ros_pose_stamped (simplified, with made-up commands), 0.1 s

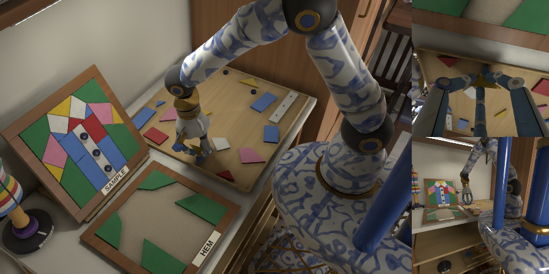R 408 187 62, -11 -12 -99, 98 -19 -8, 21, tips 0 -17 146, 16 9 145, -17 10 146. Base. Camera -59 680 845, 46 -51 -73, -75 -66 -1
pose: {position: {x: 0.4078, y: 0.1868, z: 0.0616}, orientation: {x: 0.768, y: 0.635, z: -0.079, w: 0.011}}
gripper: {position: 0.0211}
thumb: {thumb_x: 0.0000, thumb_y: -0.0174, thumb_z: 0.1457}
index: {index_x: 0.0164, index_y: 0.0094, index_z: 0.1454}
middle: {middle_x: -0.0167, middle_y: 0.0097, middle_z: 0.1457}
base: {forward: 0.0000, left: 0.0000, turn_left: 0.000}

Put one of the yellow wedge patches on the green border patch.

pose: {position: {x: 0.3844, y: 0.2404, z: 0.0598}, orientation: {x: 0.774, y: 0.626, z: -0.093, w: 0.011}}
gripper: {position: 0.0065}
thumb: {thumb_x: 0.0000, thumb_y: -0.0121, thumb_z: 0.1436}
index: {index_x: 0.0095, index_y: 0.0055, index_z: 0.1425}
middle: {middle_x: -0.0095, middle_y: 0.0055, middle_z: 0.1426}
base: {forward: -0.0001, left: 0.0001, turn_left: 0.000}
